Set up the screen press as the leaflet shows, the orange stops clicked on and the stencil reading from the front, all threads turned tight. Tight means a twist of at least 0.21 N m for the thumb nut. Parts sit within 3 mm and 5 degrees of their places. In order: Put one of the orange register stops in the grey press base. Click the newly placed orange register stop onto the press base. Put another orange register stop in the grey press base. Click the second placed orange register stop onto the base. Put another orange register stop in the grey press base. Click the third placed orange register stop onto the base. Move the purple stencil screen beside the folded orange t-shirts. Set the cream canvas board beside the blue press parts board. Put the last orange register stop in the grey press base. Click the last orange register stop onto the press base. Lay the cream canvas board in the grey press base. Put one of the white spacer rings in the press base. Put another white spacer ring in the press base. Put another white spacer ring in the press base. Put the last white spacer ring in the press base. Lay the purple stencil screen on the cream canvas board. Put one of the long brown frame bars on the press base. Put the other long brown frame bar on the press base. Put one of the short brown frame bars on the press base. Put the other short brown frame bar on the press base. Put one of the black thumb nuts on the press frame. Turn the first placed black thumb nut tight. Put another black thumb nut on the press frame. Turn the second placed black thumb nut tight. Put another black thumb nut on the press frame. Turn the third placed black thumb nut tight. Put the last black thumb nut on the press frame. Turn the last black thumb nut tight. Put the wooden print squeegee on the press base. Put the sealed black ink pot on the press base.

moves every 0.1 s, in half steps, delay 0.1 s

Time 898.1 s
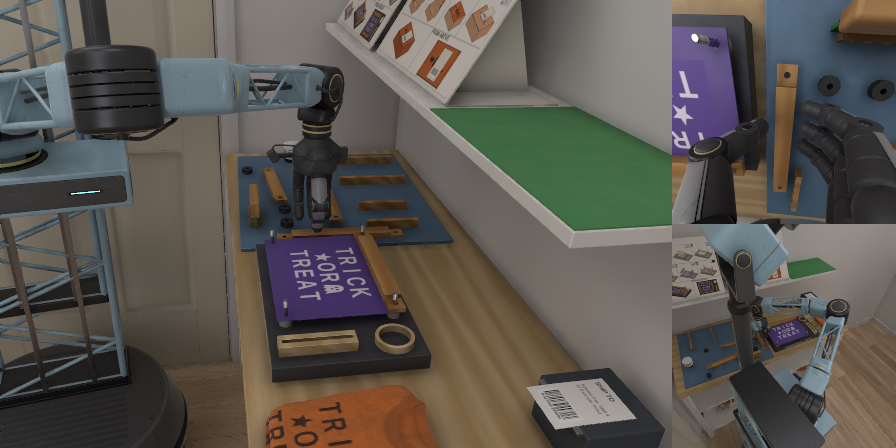C527 R493642536502600494483507598040t500467676i530531678m500531678r470531678e427555447

R500528500e505522497
R500520500e502516496
R497512499e501508497
R498506501
hold
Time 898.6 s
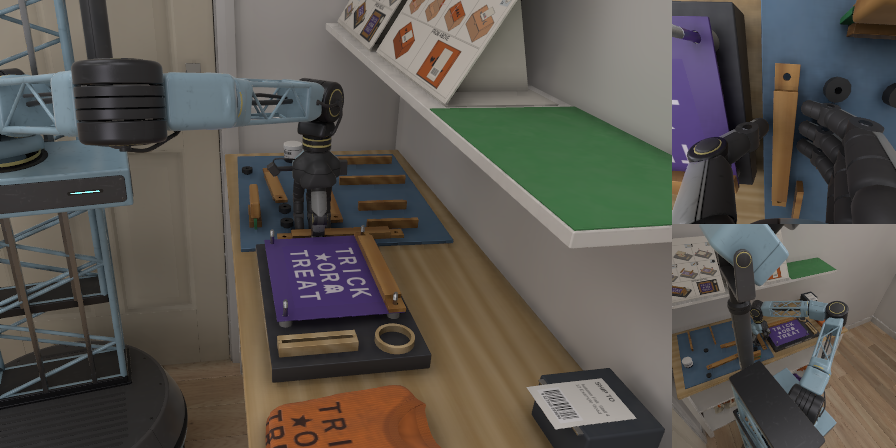C527 R493648536501600494483507598040t500467676i530531678m500531678r470531678e428559446

hold
Rt500501500i500499500m500498500r500499500
Rt500504500i500496500m500495500r500495500
hold
Rt500504500i500496500m500495500
Rt500504500i500496500m500495500r500496500
Rt500504500i500496500m500495500r500496500
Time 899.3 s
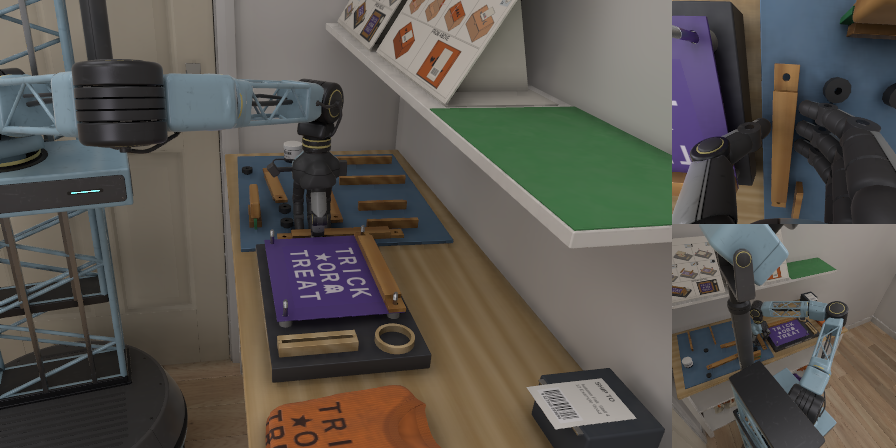C527 R493648536502600494483507598032t500470675i530527678m500526678r470526678e428559446

Rt500504500i500496500m500495500r500496500
Rt500499500i500496500m500500499r500496500
Ri500496500m500501500r500501500
Rt500503499i500499499m500498499r500499499
Rt500511497i500498499m500494499r500496499
Rt500518495i500495498m500491498r500492498
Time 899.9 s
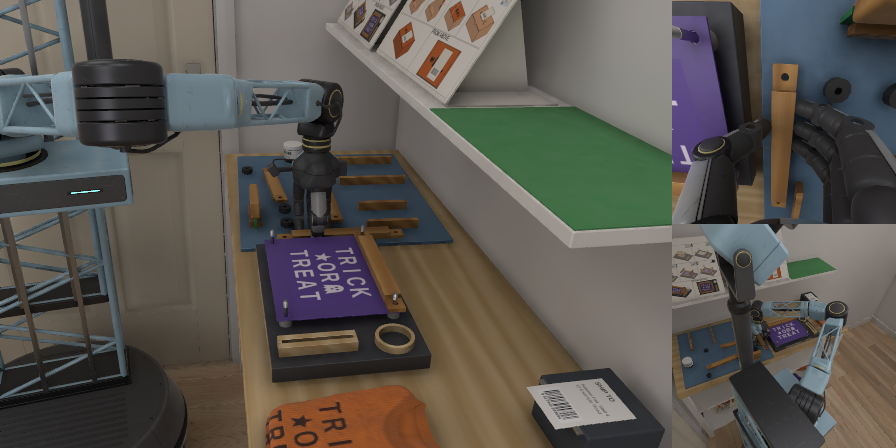C527 R493648536502600494483507598029t500471676i530522678m500523678r470523678e428559446

Rt500518494i500493498m500490498r500491498
Ri500492498m500490497r500491497
Rm500489497
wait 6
R500488500
R501470502
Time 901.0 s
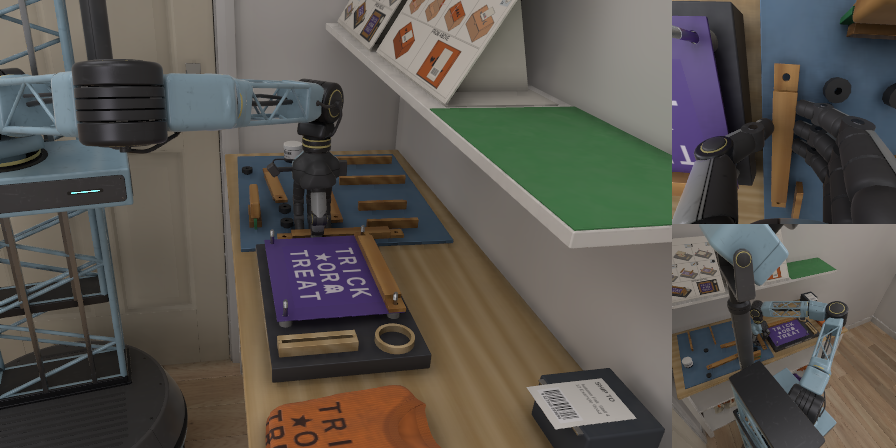C527 R493648536502600494483507598024t500474675i530523678m500522678r470522678e428559446

R500444500e490472499
R497424495502506499500e482462497
R488416472502530499500e465452484
R478422451502554499500e448448471
R471448436503568501500e441456463
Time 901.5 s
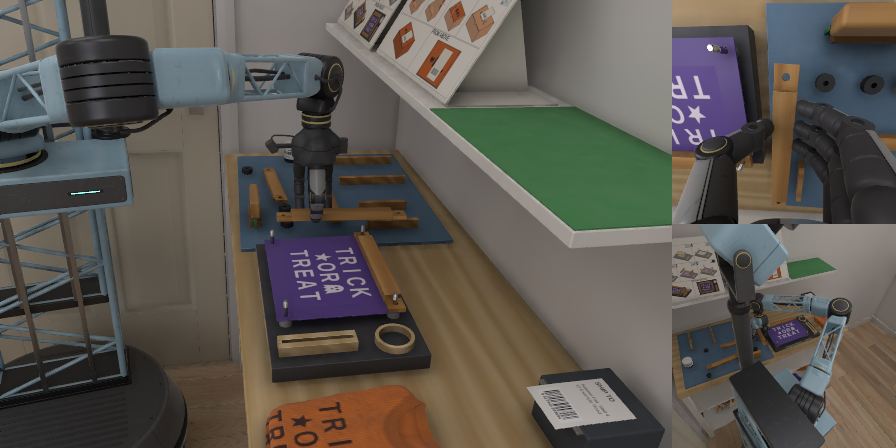C527 R492633534502600494493506600024t500474675i530523678m500522678r470522678e423550445

R471476431503574501500e440466461
R470492430501576502500e439470464
R469492428501576502500e438470467
R470492430501576502500e438470470
R470492430500576500500e438468474
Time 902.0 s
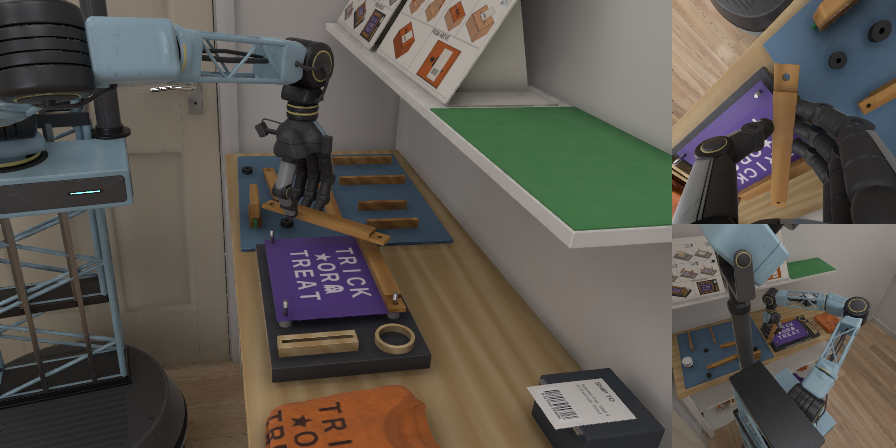C527 R484626516498600496557504582024t500474675i530523678m500522678r470522678e407541435

R470494434499574503500e440470477
R472496437499568503500e442470481
R478506448499556503500e454478485
R483516459498544501500e469488491
R490522476498526501500e486500492
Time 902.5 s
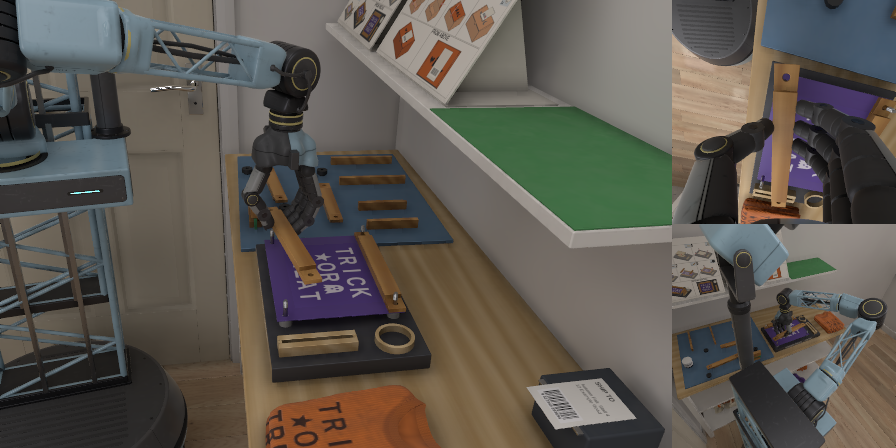C527 R477625498496600498595504531024t500474675i530523678m500522678r470522678e391533429

R495522491498510501500
R499518498
R500510500
hold
R500500500
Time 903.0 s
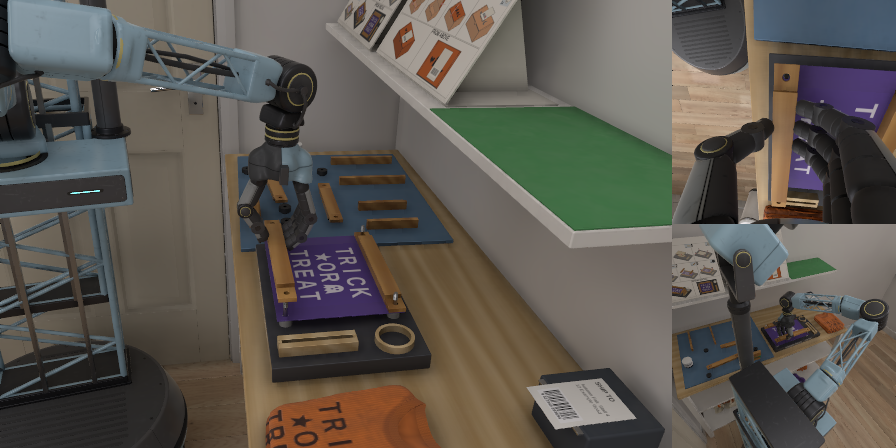C527 R476630495495600498598505519024t500474675i530523678m500522678r470522678e390534428

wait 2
R500500500
R498502501
R498506501
R500506500
R500506500
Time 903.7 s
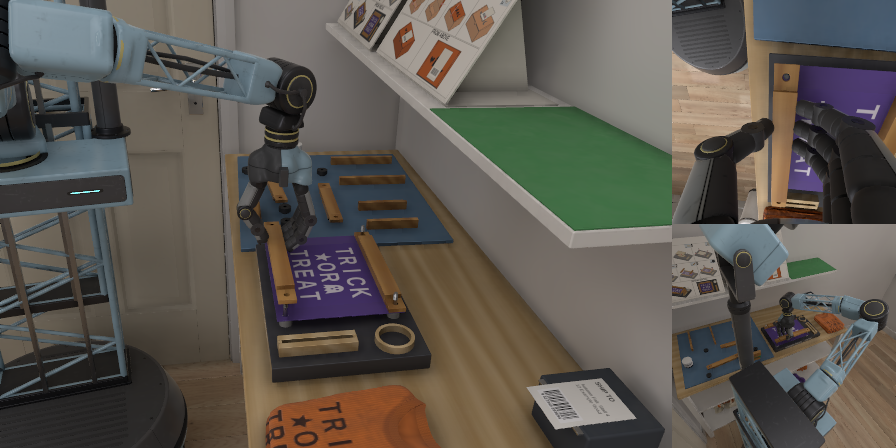C527 R476631495495600498598505519024t500474675i530523678m500522678r470522678e390534428

R500508500
R500510500
R500512500
R498512501
R498510501502502499500e500510496
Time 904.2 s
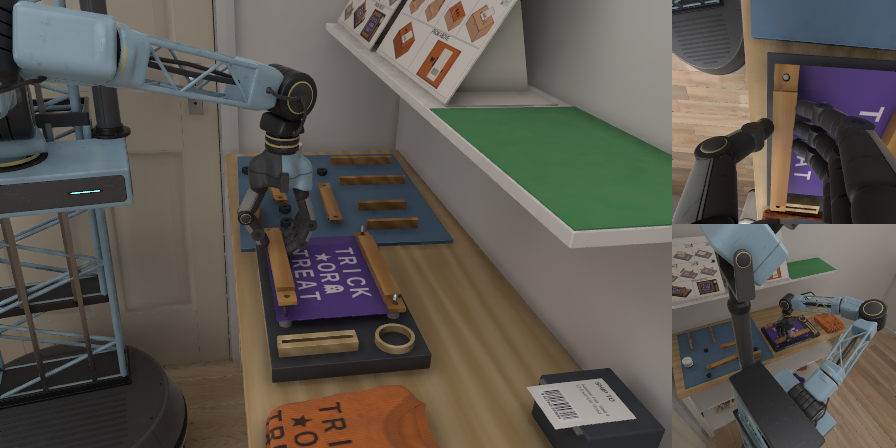C527 R476634495495600498598505519024t500474675i530523678m500522678r470522678e391535428

R500510500e500516493
R500512500
R500512500500500500500
R500512500
R500512500t500516495m500489496
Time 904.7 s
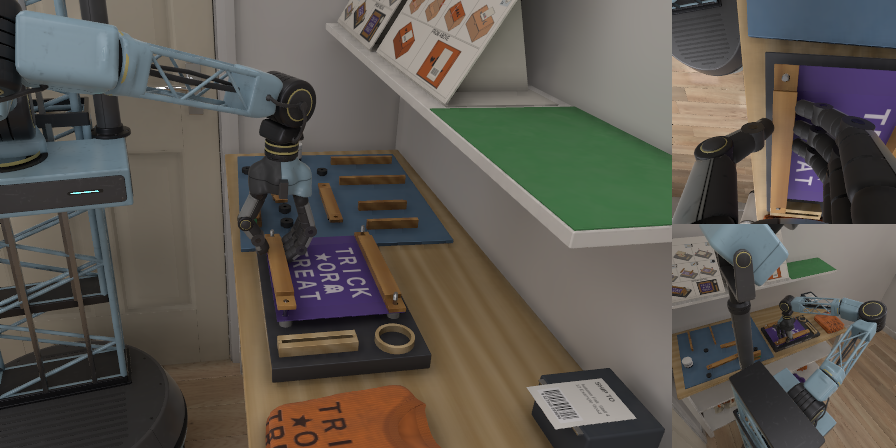C527 R476637495496600498598505519024t500474675i530522678m500522678r470522677e392537427

R500512500
R500508500
hold
hold
hold
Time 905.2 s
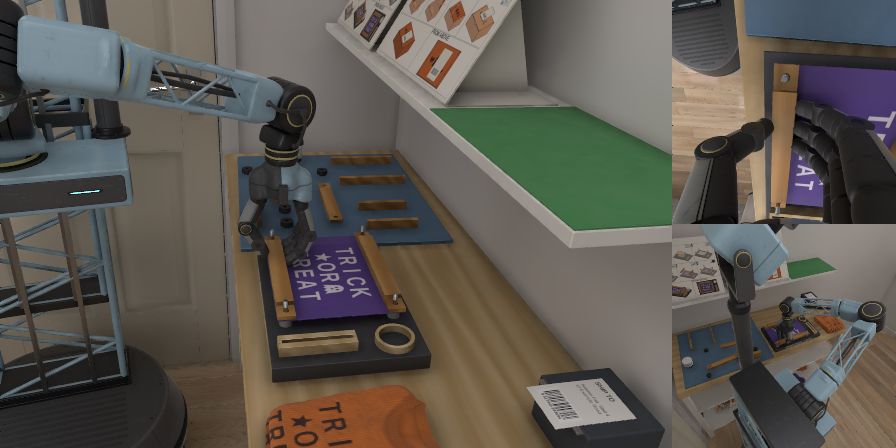C527 R476639495496600499598505518025t500473676i530522678m500522678r470522678e392538427

Rt500508497i500496499m500494498r500496499
Rt500500499i500499500m500499500r500499500
R501500502t500499500i500501500m500501500r500501500
hold
Rt500501500i500502500m500502500r500502500
Rt500499500i500502500
Rt500496500i500505500m500505500r500505500
Rt500494500i500506500m500506500r500506500
hold
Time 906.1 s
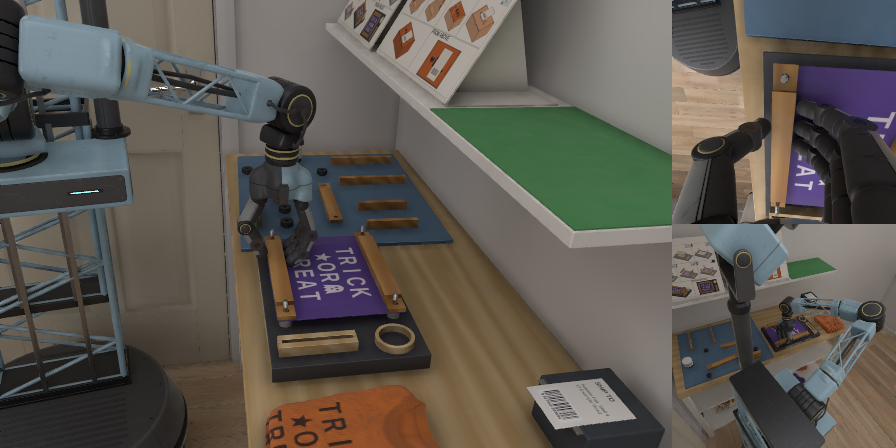C527 R476639496496600498598505519033t500470676i530526678m500526678r470526678e392538427

Rt500499500
hold
hold
R500486500t500500499i500501500m500502500r500501500
R502470503t500499500
R505454520r500501500e504482511
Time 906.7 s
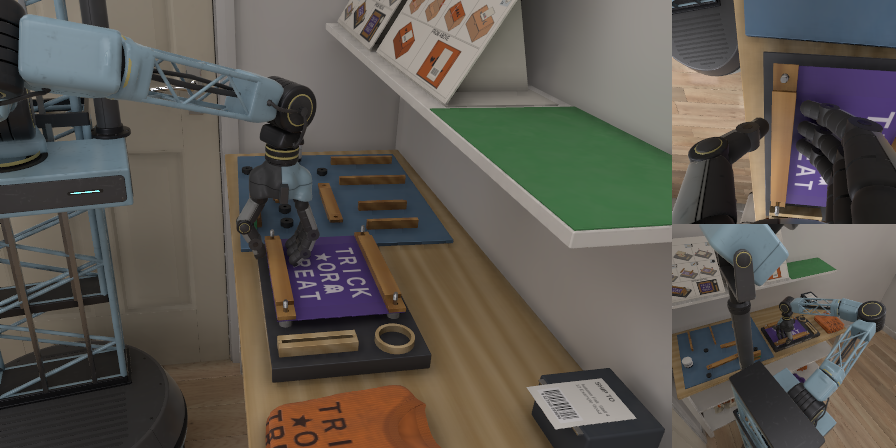C527 R476638496496600498598505519039t500467676i530530678m500530678r470530678e392537427

R510450545e518482519
R522466580501500497500e546486535
R529490608e572490550
R532506621501500497500e585498561
R531510623e584502564
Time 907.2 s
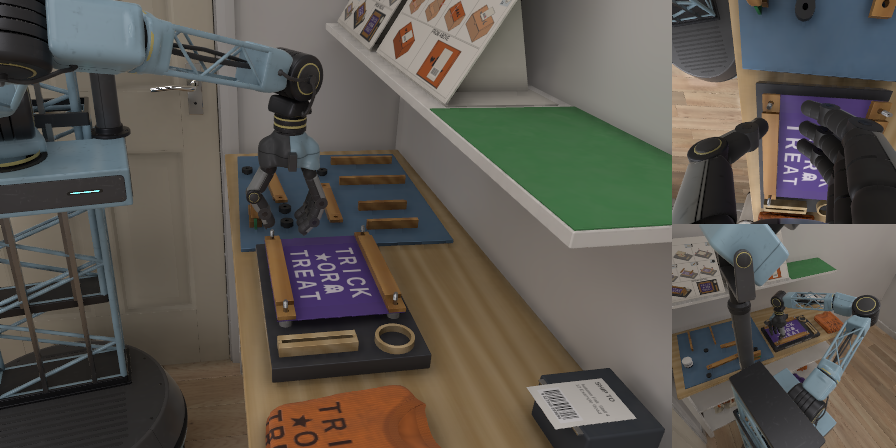C527 R480629512497600499598503519041t500466676i530530678m500531678r470531678e401533435

R530512622501502497500e584506567
R530514622502502496500e581508570
R530514622501500495500e577508575
R530514622e575514579
R533512622502500496500e572516583
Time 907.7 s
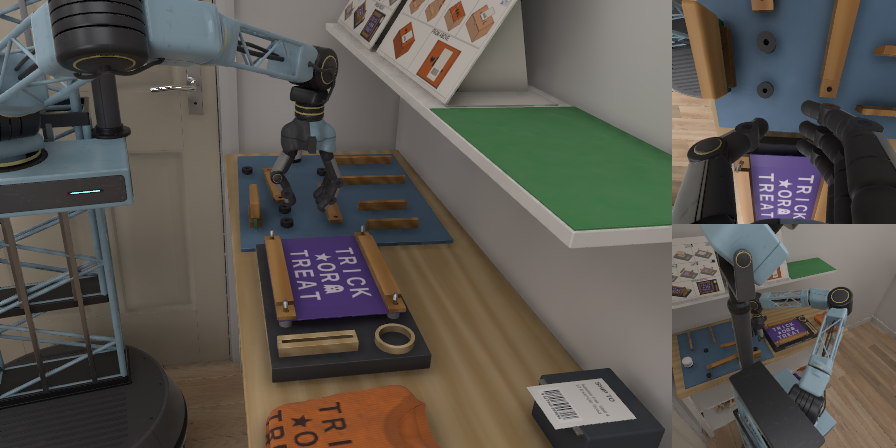C527 R488633545499600499598501518041t500466676i530531678m500531678r470531678e424534455

R532512621502502496500e567516586
R529512615501502495500e561516587
R527512607e554518582
R524512591e543516572
R517512571501500497500e531514556
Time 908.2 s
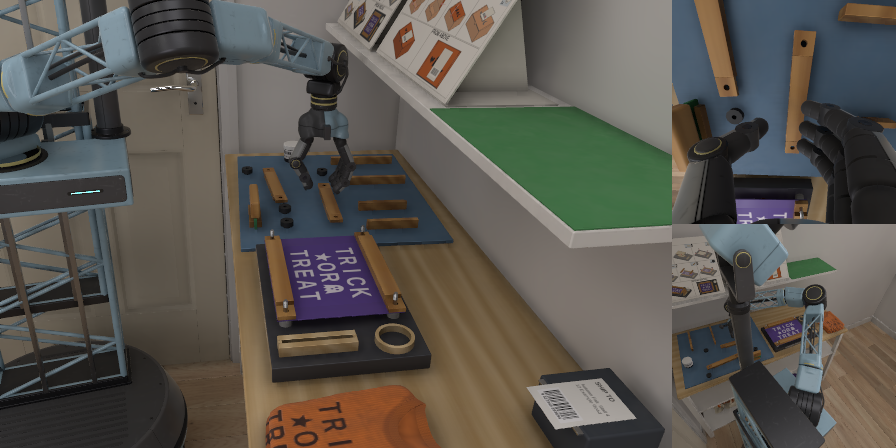C527 R497636577502600499599498517041t500466676i530531678m500531678r470531678e441539478

R510512545e520512537
R506510526501500497500e511508519
R502510511
R500508504
hold
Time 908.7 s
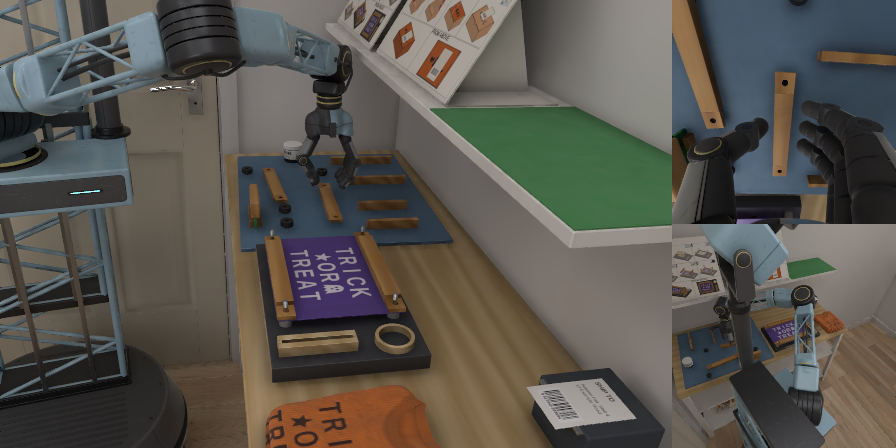C527 R499639588503600499599497517041t500466676i530531678m500531678r470531678e447542489

hold
hold
R501508497
R501518497499500503500
R501530497500500504500
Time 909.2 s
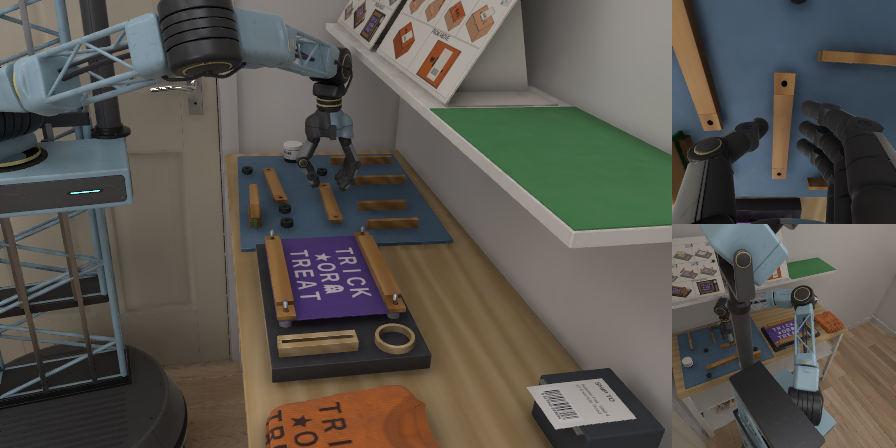C527 R500641588503600500599497517041t500466676i530531678m500531678r470531678e447542488

R501536497e509526499
R501530497
R499520498
R498510501500500500500
hold
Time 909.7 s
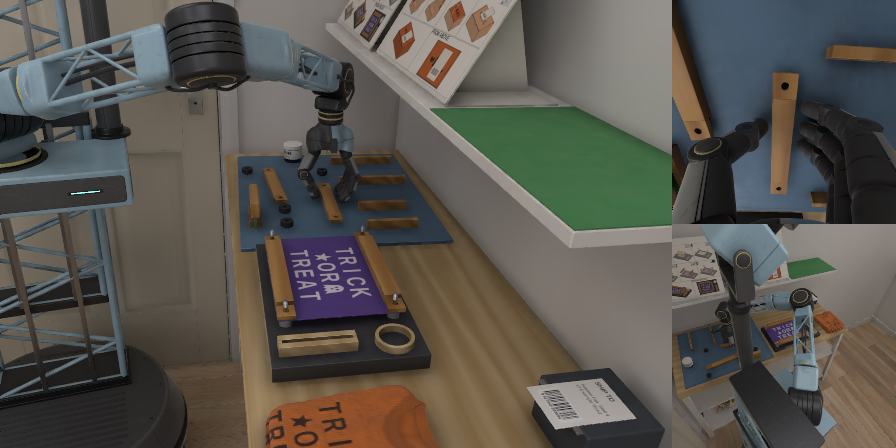C527 R500648588501600500599499517041t500466676i530531678m500531678r470531678e449547489

R500502500
Rt500502500i500499500m500498500r500499500
Rt500505500i500496500m500494500r500495500
hold
Rt500505500i500496500m500494500r500495500
Rt500505500i500496500m500494500r500495500
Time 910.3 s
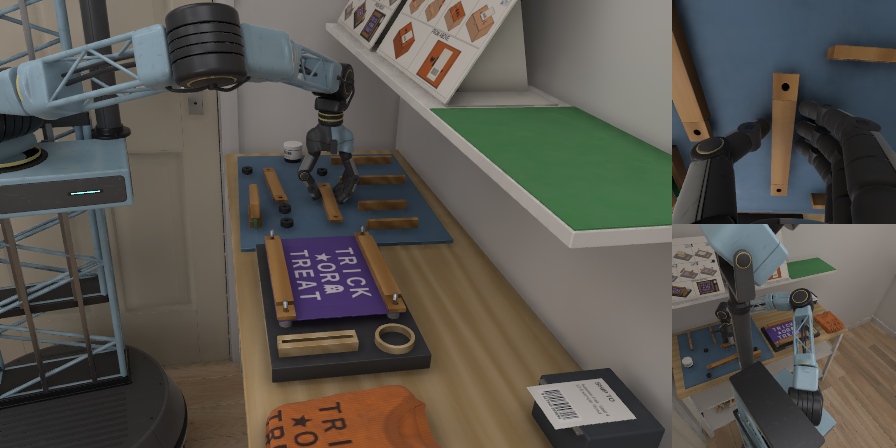C527 R500649588501600500599499517033t500470676i530527678m500526678r470527678e449547489

Rt500505500i500496500m500494500r500495500
Rt500505500i500496500m500494500r500495500
Rt500500499i500496500m500499499r500495500
Rt500500499i500496500m500500499r500501500
Rt500505499i500499500m500496499r500499500
Rt500513496i500497498m500493498r500496498
Rt500519494i500494497m500489497r500491497
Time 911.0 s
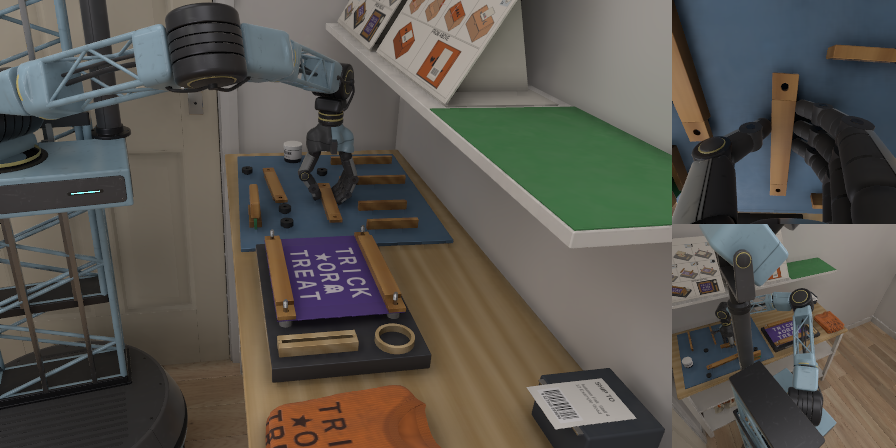C527 R500649588501600500599499517027t500472676i530523678m500522678r470522678e449547489

Rt500519494i500492498r500490497
Ri500492498m500489497
hold
Rt500517494
hold
R499498498
R499490494500496500500
R498478485500490500500
R494468462500476500500e483490464
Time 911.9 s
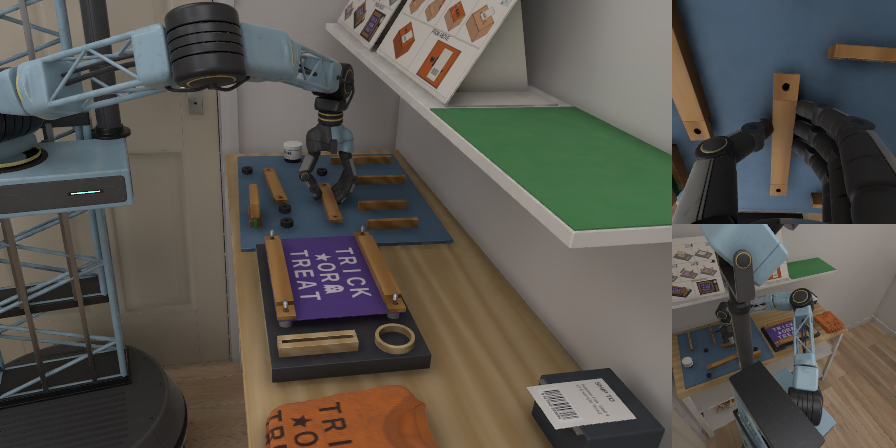C527 R500648587501600500598499518024t500474676i530523678m500522678r470522678e449547488

R487466438500460500500e471490440
R482464411500446500500e459492420
R479462394498434501500e449494407
R477462388499430503500e444496405
R477464390499432503500e441500409
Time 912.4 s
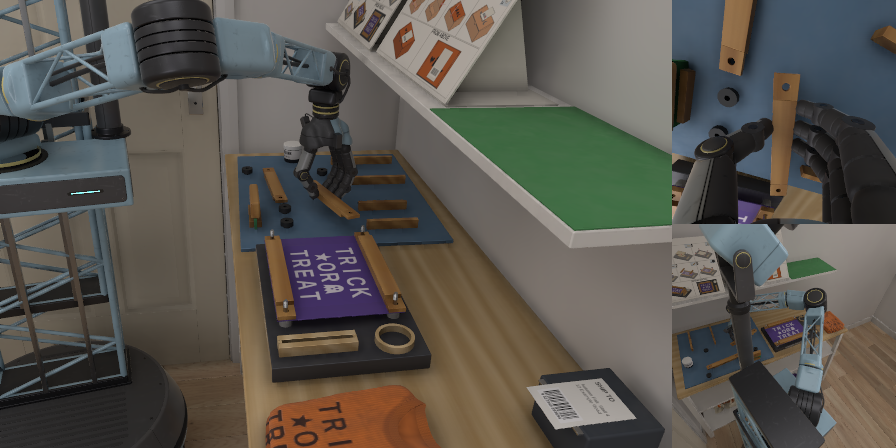C527 R496639569502600500583499555024t500474676i530523678m500522678r470522678e440544471

R478464392498432501500e437500414
R478464392498432501500e435504418
R478466392499434503500e436508424
R479468394499436503500e434508428
R480470396498436501500e434510432
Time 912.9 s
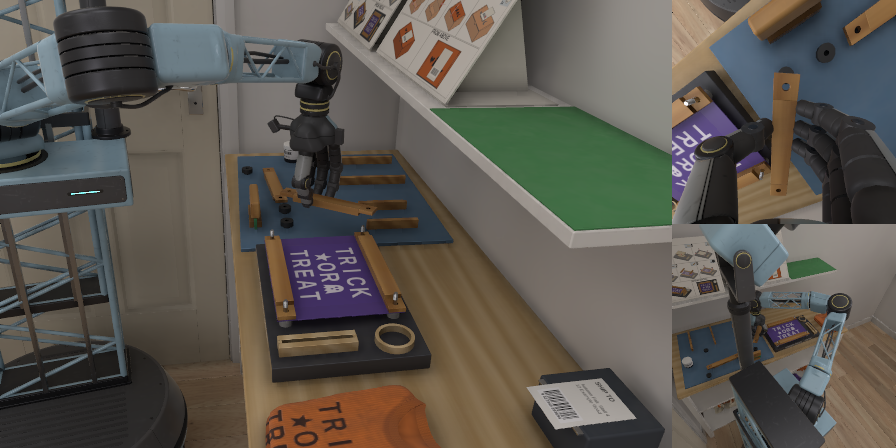C527 R491629539501600500534500594024t500474676i530523678m500522678r470522678e422545447

R479472398498436501500e434514437
R482494415498446501500e447520450
R489524442498462501500e468528466
R496536470498480501500
R498532489
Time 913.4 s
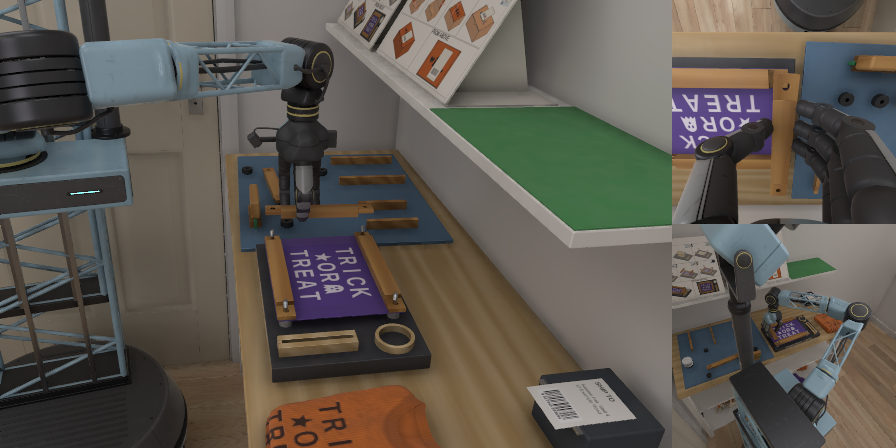C527 R486627516500600499483501599024t500474676i530523678m500522678r470522678e407550431

R499522498500498500500
R500514500
R500506500
hold
hold
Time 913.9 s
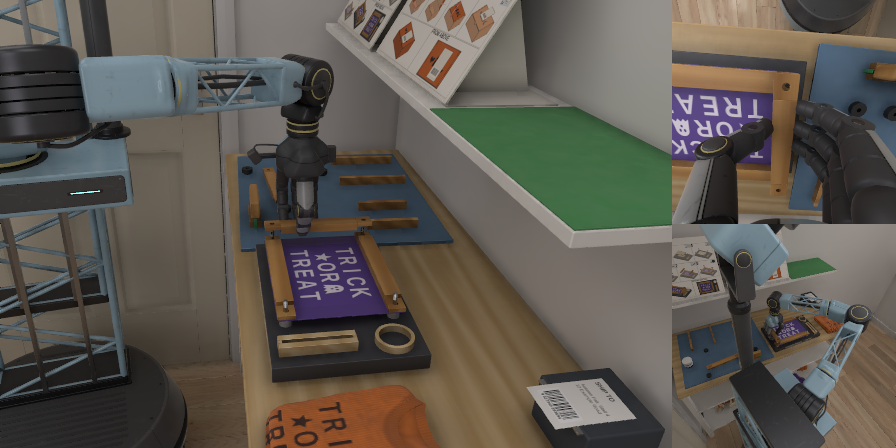C527 R486632514500600499480501598024t500474676i530523678m500522678r470522678e407553430

hold
R500500500
R501504502
R502508503503502501500i500491497
R502508503
R500506500
